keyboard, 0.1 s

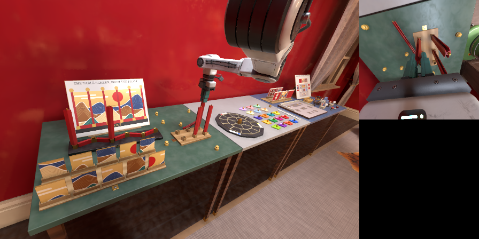R 195 352 943, 0 100 0, 53 0 -85, 15. Base. Camera 570, 6 47 88, 99 -13 0

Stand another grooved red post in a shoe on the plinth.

> a6 r21 s1 e2 x15
